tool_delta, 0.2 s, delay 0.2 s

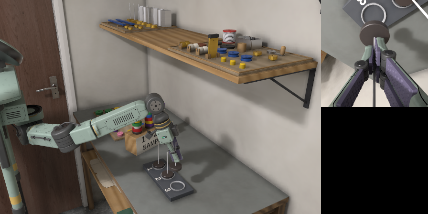R 52 661 1029, 33 94 -6, 17 0 98, 1. Base. Camera 822, -1 39 92, 100 2 0

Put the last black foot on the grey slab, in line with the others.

R518499566500499500499
